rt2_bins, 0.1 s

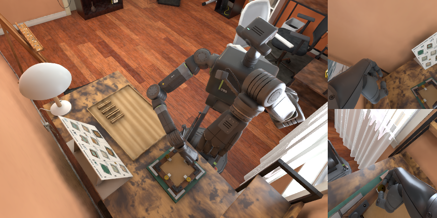R 394 -20 55, 0 0 -100, -18 98 0, 10, tips 17 29 107, 18 64 108, 7 44 68, -10 40 60, -21 39 54. L 581 35 621, 0 0 -100, -97 25 0, 6, tips 17 -32 106, 18 -62 108, 6 -43 74, -10 -41 66, -22 -39 59. Base. Camera 893 35 1145, -53 -27 -81, -56 82 8

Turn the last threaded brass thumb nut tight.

0 128 128 128 129 128 89 255 128 129 128 128 128 128 128 128 127 128 128 128 128 128 128 128 128 128 128 128 128 240 128 128 128 128 128 128 128 128 128 128 128 128 128 128 128 128 128 128
